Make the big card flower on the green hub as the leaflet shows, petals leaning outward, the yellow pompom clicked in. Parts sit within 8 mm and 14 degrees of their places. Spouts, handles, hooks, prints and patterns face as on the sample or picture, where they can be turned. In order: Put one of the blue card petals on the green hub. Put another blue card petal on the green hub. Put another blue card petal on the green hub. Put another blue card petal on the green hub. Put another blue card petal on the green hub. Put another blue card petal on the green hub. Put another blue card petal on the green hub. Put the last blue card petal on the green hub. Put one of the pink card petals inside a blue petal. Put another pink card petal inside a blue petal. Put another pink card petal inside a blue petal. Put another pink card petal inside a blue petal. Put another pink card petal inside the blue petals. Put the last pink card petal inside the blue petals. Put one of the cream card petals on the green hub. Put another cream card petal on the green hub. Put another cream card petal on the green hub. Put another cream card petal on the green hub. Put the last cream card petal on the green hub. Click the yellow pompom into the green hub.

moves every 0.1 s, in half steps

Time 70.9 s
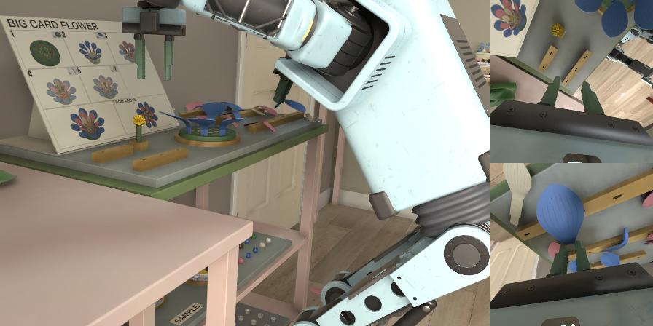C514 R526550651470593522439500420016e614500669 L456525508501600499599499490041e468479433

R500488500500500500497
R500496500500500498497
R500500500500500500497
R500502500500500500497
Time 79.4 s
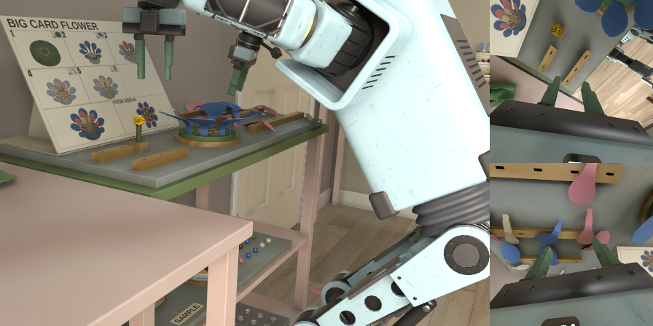C514 R493542628474596511478506403075e569494668 L456525508501600499599499490041e468479433

R512516604506504525500
R512516602506502525500e601518518
R512516600504502522500e592512509
R512516596504504522500
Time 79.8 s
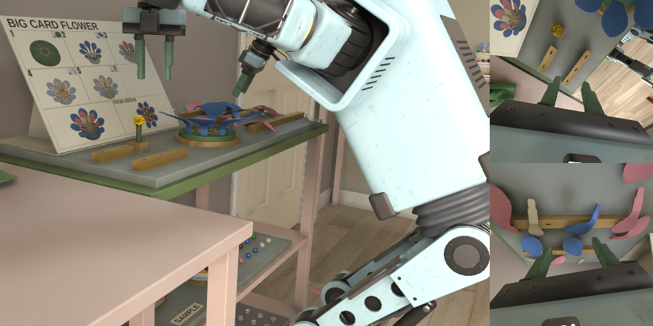C514 R496546650457589515475504403075e591498672 L456525508501600499599499490041e468479433

R511518588504504522500
R510522579504502521500
R509518569502502518500
R508516561502502516500
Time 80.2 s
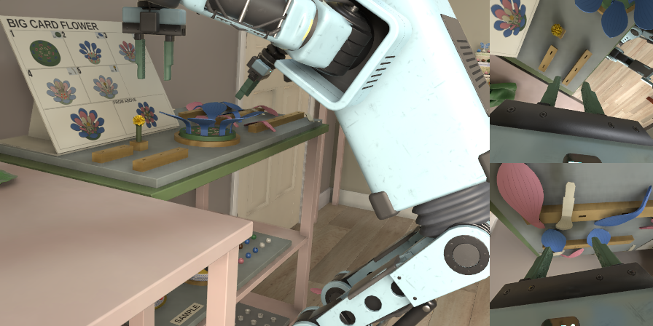C514 R499550668444581518472502404075e605502671 L456525508501600499599499490041e468479433

R505516551503502514500
R504516541503502514500
R503512528503502512500
R502510516501502508500
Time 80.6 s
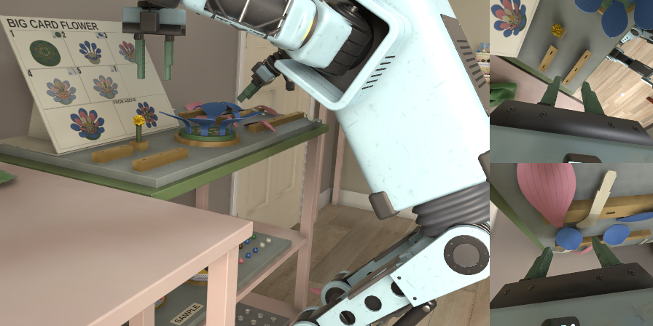C514 R500553677437575520471501404075e611503670 L456525508501600499599499490041e468479433

R501506508500500504500
R500502502500500502500
hold
hold
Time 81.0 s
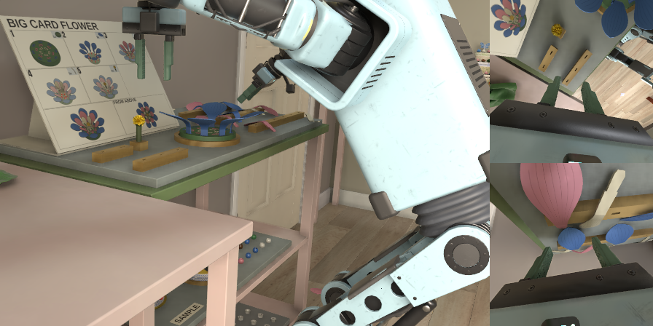C514 R500554678435573521471501404075e612504670 L456525508501600499599499490041e468479433

hold
hold
R490510503498500502500
R479520508498502502500
R475524508498502502500
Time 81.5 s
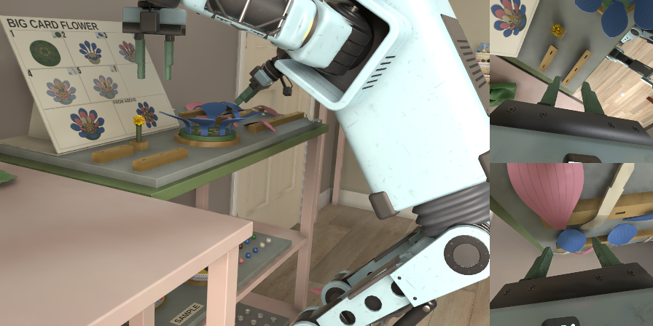C514 R497557679434573520470499405075e610504670 L456525508501600499599499490041e468479433

R477522506
R483518506
R485516505
R488512503
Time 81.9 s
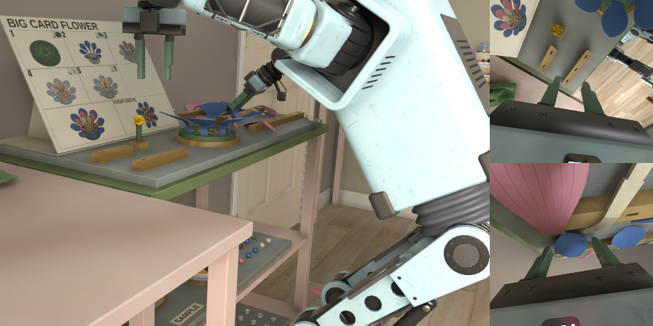C514 R493561680434573520470499405075e605506671 L456525508501600499599499490041e468479433

R492508503
R496504502
R500502500
hold
R500500500500500500497
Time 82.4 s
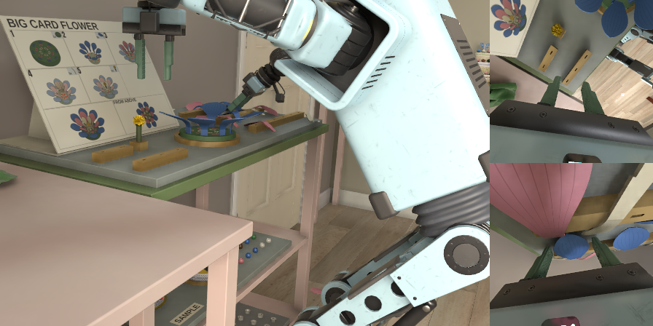C514 R492561680434573520470499405075e604506671 L456525508501600499599499490041e468479433

R500500500500500500497
R500500500500500500497
hold
R500498500500500500497
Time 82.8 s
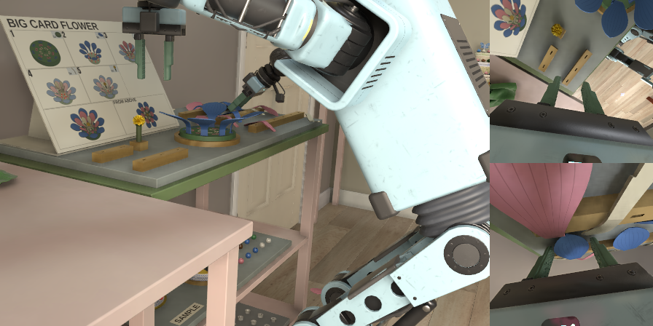C514 R492562680434573520470499405069e604506671 L456525508501600499599499490041e468479433

hold
R500500500500500500497
hold
R500500500500500500497
hold
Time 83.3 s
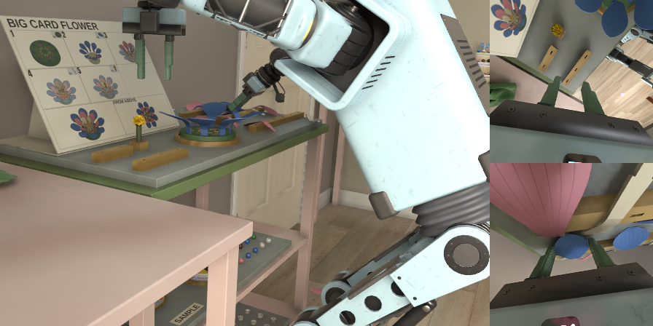C514 R492561680434573520470499405063e604506671 L456525508501600499599499490041e468479433

R500500500500500500497
R500494500500500500497
R500486500500500500497
R500476500500500500497
R500472500500500500497
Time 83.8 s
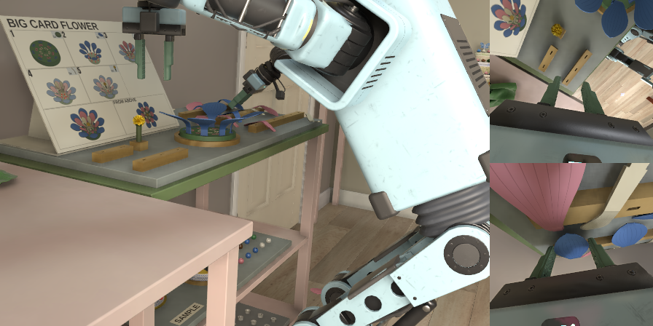C514 R492558680434573520470499405062e605506671 L456525508501600499599499490041e468479433

R500472500500500500497
R500472500500500500497
R500474500500500500497
R500480500500500500497
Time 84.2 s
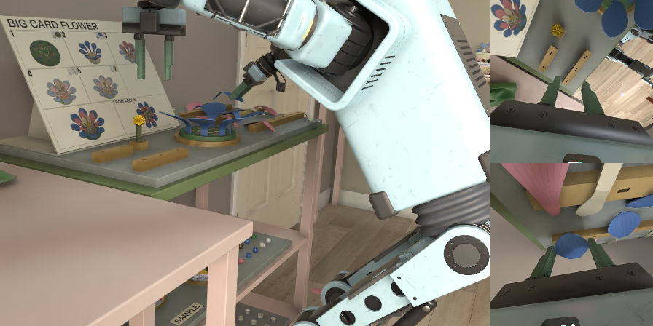C514 R492552680434572520470499405062e605504671 L456525508501600499599499490041e468479433

R500488500500500500497
R500496500500500500497
R500500500500500500497
R500500500500500500497
R500500500500500500497
R500500500500500500497
R500500500500500500497
R500500500500500500497
R500498498500500500497
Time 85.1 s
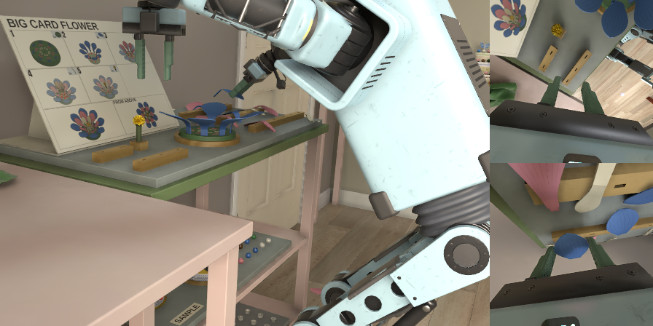C514 R492551680434573520470499405062e605504671 L456525508501600499599499490041e468479433

R501488488503496494497
R502474476505492488497e488484503
R502464456507488487497e482478502
R502458438508486483500
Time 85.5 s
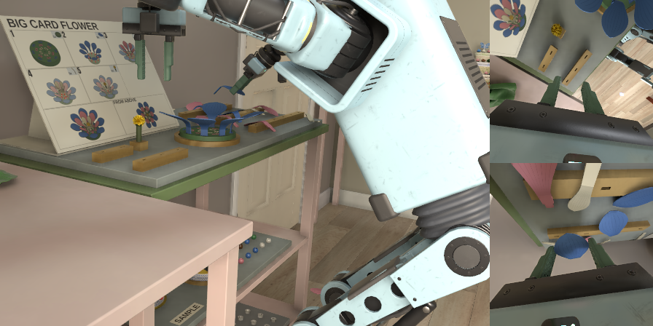C514 R493547677437576519474503404062e604501671 L456526508501600499599499490041e468480433

R502458420508482481500
R503460410508480479500
R504460402508480477500
R506466398506480477500
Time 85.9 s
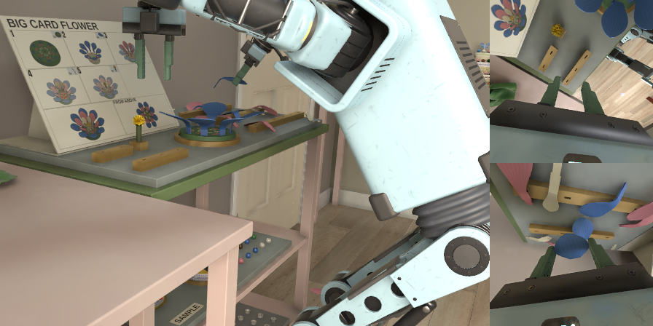C514 R494537656448584517490513401062e595497672 L456525508501600499599499490041e468480433

R505470396506478479500
R505474396506476479500
R505476396504476476500e421462484
R505478394504476476500
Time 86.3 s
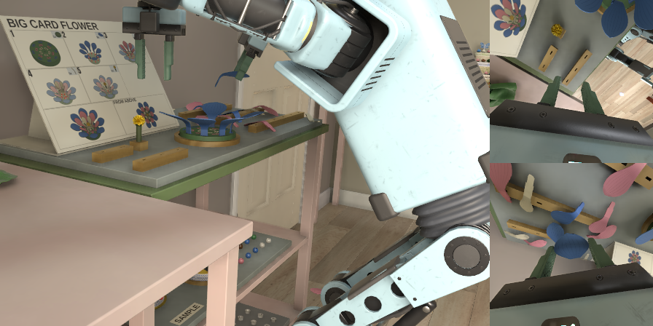C514 R495531633461591513510518402062e579490670 L456525508501600499599499490041e468479433

R505482392504474476500
R507488392502474478500
R507492392500474478500
R505496392500472478500e413472451
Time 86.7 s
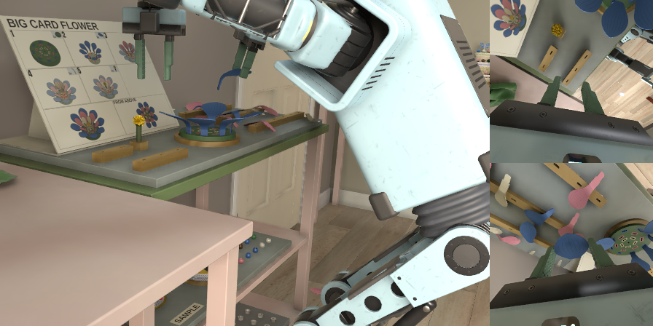C514 R496528609475596509532517407062e560484662 L456525508501600499599499490041e468479433

R505504396500472478500e417476447
R506510402498474478500
R506520418496476479500
R505528434496476483500
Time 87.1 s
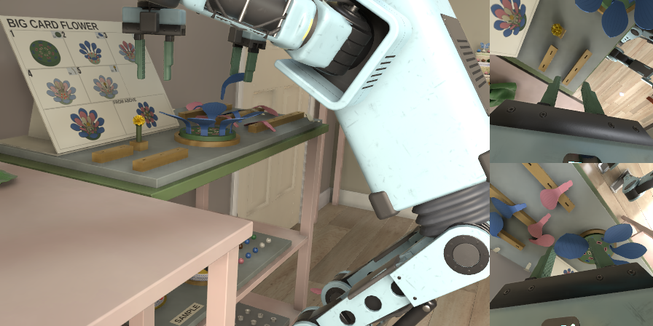C514 R497530588490599505552509415062e543481651 L456525508501600499599499490041e468479433

R503534452497480488497
R503538468497484488497
R502538482497488492497
R501536492499492494500e492516497
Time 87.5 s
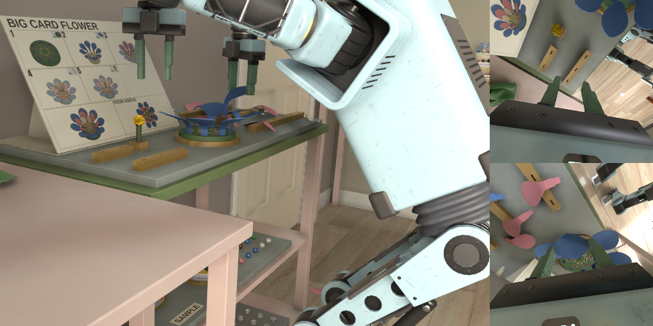C514 R497538580499600502563502422062e536486646 L456525508501600499599499490041e468479433

R502528498
R500520500500498500500
R500512500
R500506502
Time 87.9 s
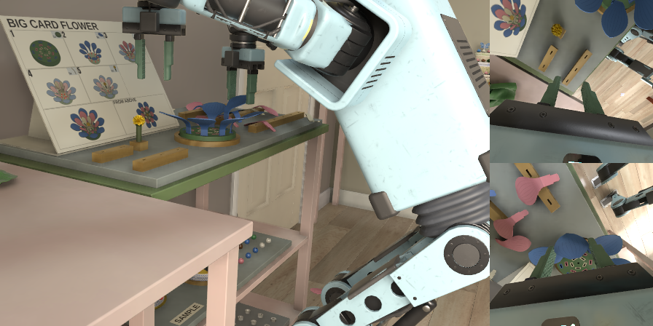C514 R498543580500600502565502424062e535488646 L456525508501600499599499490041e468479433

hold
hold
R500500500
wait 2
R500502500
R500506498
